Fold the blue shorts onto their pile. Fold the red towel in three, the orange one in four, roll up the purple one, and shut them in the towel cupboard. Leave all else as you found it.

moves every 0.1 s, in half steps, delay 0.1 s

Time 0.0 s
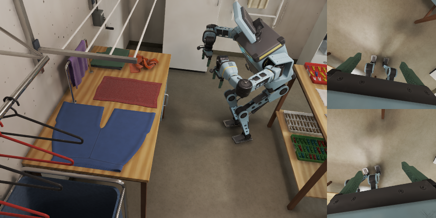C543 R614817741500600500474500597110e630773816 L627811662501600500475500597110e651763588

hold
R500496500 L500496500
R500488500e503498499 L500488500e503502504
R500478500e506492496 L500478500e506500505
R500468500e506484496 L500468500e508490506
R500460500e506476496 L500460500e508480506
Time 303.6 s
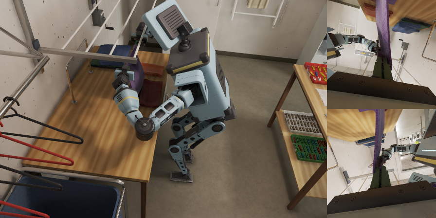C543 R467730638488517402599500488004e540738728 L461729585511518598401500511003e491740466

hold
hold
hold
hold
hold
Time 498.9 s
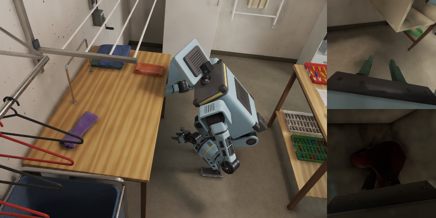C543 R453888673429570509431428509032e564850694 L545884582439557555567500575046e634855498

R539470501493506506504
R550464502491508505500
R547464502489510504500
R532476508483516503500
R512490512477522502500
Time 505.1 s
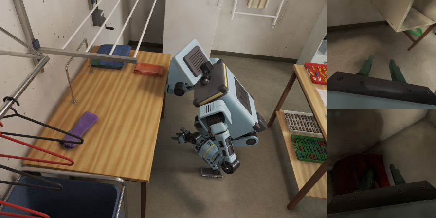C543 R449891699442581507530514594047e556847682 L545884582439557555567500575046e634855498

R500502500
R500504500
hold
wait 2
R500502500
R500504500
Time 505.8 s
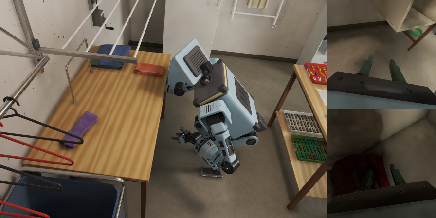C543 R449891699442581507530514594047e556847682 L545884582439557555567500575046e634855498

hold
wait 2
R500502500
R500504500
hold
hold
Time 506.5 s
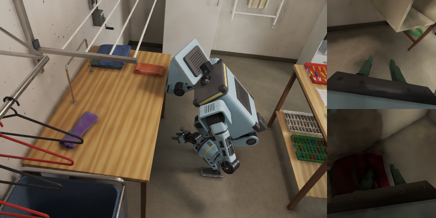C543 R449892699442581507530514594047e556847682 L545884582439557555567500575046e634855498

hold
R500502500
R500504500
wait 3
R500502500
R500504500
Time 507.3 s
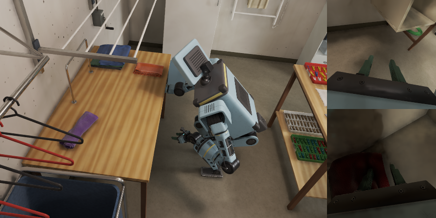C543 R449893699442581507530514594047e556847682 L545884582439557555567500575046e634855498

hold
hold
hold
R500504500
hold
hold
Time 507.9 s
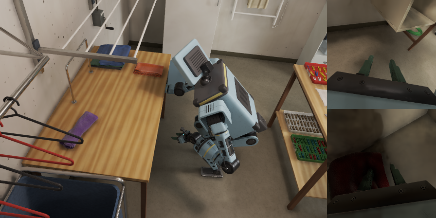C543 R449893699442581507530514594047e556847682 L545884582439557555567500575046e634855498

hold
hold
R500504500
R499506502
hold
hold
R500508500
R500510500
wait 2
R500506500
R500504500498500499494
R499504497496500500500
R498504495495500502488
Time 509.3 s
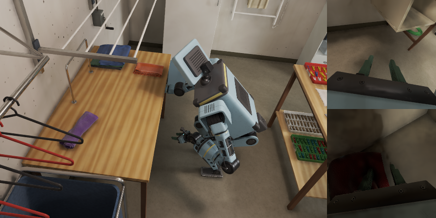C543 R449893699442581507531514594048e556847682 L545884582439557555567500575046e634855498

R497504492495498502500
R496504489493498501481
R495502491493500501500
R496502494492500503492
R497502492489500504500
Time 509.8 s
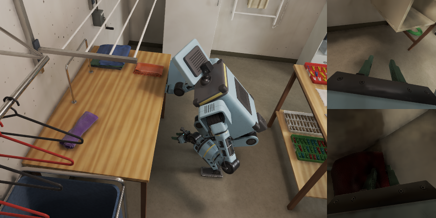C543 R448894697441581502530519593023e556847681 L545884582439557555567500575046e634855498

R498500495492500503494
R498500495495500502500
R498502495497500501493
R499500493500500500500
R498500495
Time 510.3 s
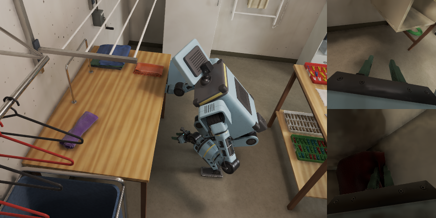C543 R448893695439579498530525592013e556847681 L545884582439557555567500575046e634855498

hold
hold
R498502499500500500494
hold
R500502500
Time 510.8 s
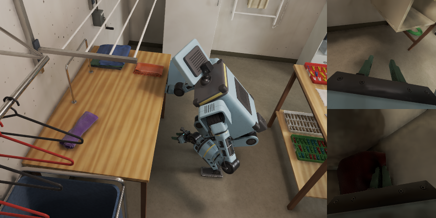C543 R448893695439579498530525592006e556847681 L545884582439557555567500575046e634855498

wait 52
R499492511505496498500
R501484521512494497500
R501478527516494499500
R501478525516494499490
R502484529514496498500
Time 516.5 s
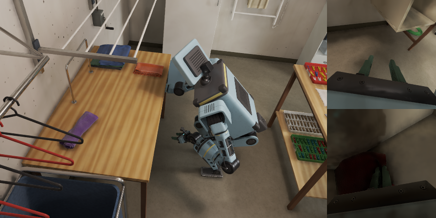C543 R448891698440580502527518595006e556846682 L545884582439557555567500575046e634855498

R503492532514498498500
R503498535517498497500
R503498535517496497500
R503496535517498497500
R505496536517498497500
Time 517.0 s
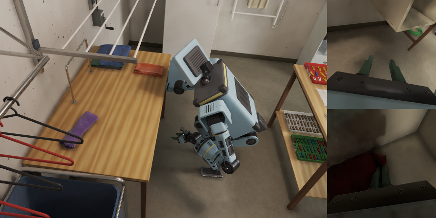C543 R449888707442581512524503597005e556845686 L545884582439557555567500575046e634855498

R504498533517498497500
R503498530516498499500
R501498521
R501500507503500499500
hold
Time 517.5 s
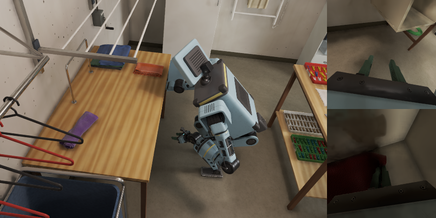C543 R450887715443579521522490597004e556844689 L545884582439557555567500575046e634855498

R500500500
hold
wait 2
R503500512510502498500
R503502526517504497500
R503502532520506496500
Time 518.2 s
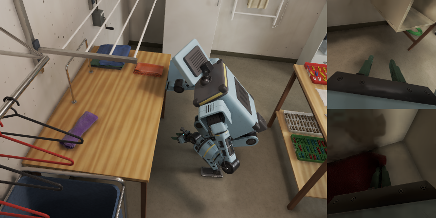C543 R450887716444579523522487597004e556844689 L545884582439557555567500575046e634855498

R503500532520506496500
R503500530520506496500
R505502531518506495500
R505502531518506495500
R503500530520506496500
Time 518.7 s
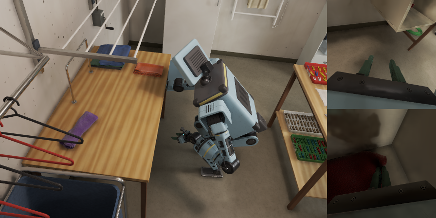C543 R451888724449576540526470592004e555842690 L545884582439557555567500575046e634855498

R503498530520506496500
R504498529518506495500
R504500520
R501500507504500500500
hold
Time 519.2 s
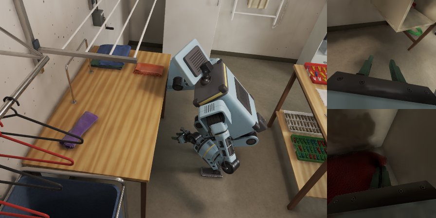C543 R452888732453571553529456585004e553839690 L545884582439557555567500575046e634855498

hold
hold
hold
L499496535501500503506
L497490572505498504512
L495484586506498507500
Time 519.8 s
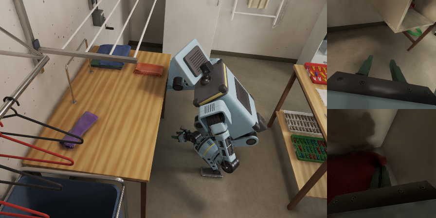C543 R452888732453571553529456585004e553839690 L545884587438556555567500575055e634857500

L496484584506498507506
L497486582506498507500
L496486584506498505506
L496486584506498505500
L495488582504498506504
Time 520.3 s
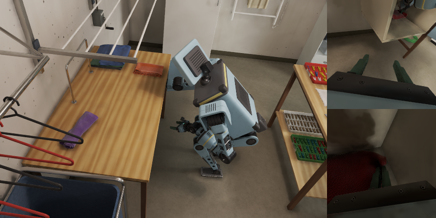C543 R452888732453571553529456585004e553839690 L544880610434549556565500576070e636866525

L489492579504496506500
L484494572506494505500e488508567
L488498545e470512521
Le458516480
Le454516461
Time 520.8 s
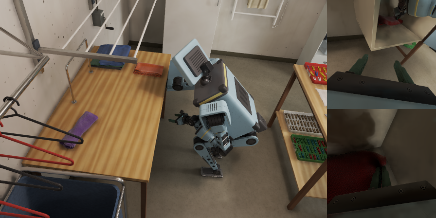C543 R452888732453571553529456585004e553839690 L541878627430545556562500578074e634869543

L499500497499500502503e453516460
L493498519501498503500e460512492
L485500550503496504500e463512531
L487498551503496504500e457512531
L493498525e450510498
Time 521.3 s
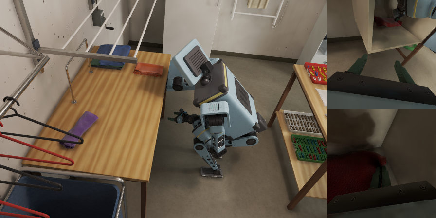C543 R452888732453571553529456585004e553839690 L539878633428542555560500580077e623873540

Le448508475
L499500497502500501500e446508470
L499500502502498501503e445506476
L491498529501496503500e462504515
L483498554503496504500e483502554
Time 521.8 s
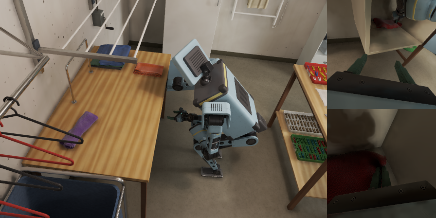C543 R452888732453571553529456585004e553839690 L538878635426541554559500581080e609875537

L488498545503496504500e498500547
L496500518
L501500503
hold
hold
hold
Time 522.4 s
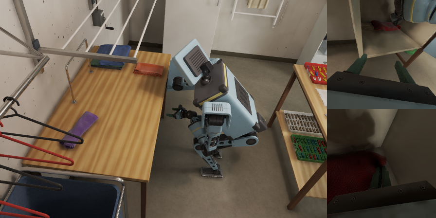C543 R452888732453571553529456585004e553839690 L536877643424539553557500582080e607875545

R499486493495498506500
R496472485492494512500
R497464483491492515500
R498464481491492515500
R497464483491492515500
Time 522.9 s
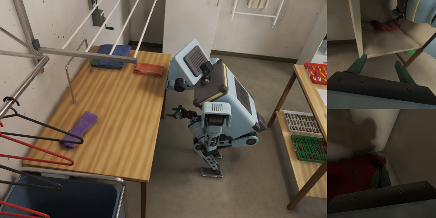C543 R451882729445569546529464589004e557843692 L536877643425539553557500582080e607875545

R497464483491492515500
R497464483490492517500
R496466480490492517500
R495466482489492515500
R497464483489492515500
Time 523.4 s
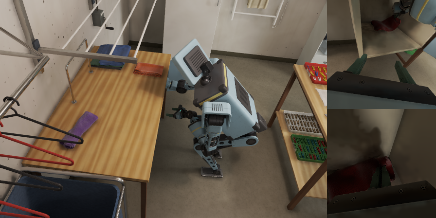C543 R450872724432564536526476593004e562849693 L536877643425539553557500582080e607875545

R498464481491490515500
R497466483491492515500
R498478490493496510500
R500494496
hold
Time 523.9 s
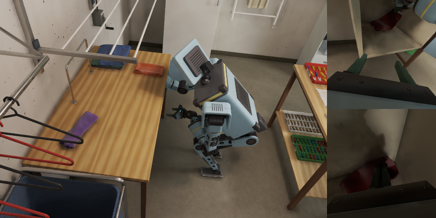C543 R450865720423558527523486596004e565851694 L536877643424539553557500582080e607875545

hold
hold
hold
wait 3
R500514509503502495500
R502528519508504488500
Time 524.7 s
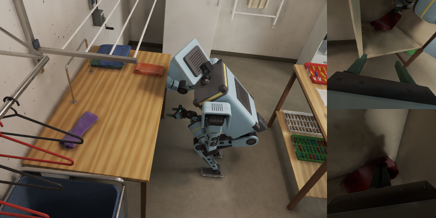C543 R450865720424558527523485596004e565851694 L536877643424539553557500582080e607875545

R505534522509506486500
R505532522509508485500
R503532521511508485500
R503532521511506485500
R503534521509506485500
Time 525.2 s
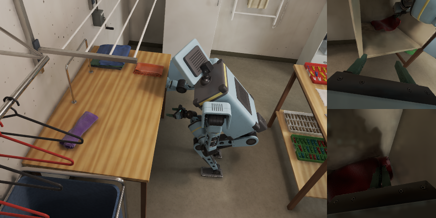C543 R451874726434565537526474593004e562848694 L536877643424539553557500582080e607875545

R503532521509508485500
R504534515509508485500
R504532511509510485500
R505532509508510484500
R503528508507510486500
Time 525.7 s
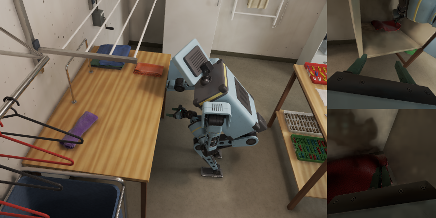C543 R452883730447570547528462588004e557844692 L536877643424539553557500582080e607875545

R503518504504506491500
hold
hold
hold
R501510503503502499500
R501518503
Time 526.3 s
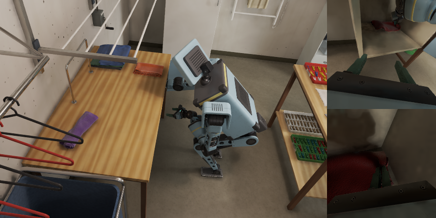C543 R452886731452572550529459586004e554840691 L536877643425539553557500582080e607875545

R501522503
R501520503502502501510
R500512500502502501508
R499504497500500500514
R500502496
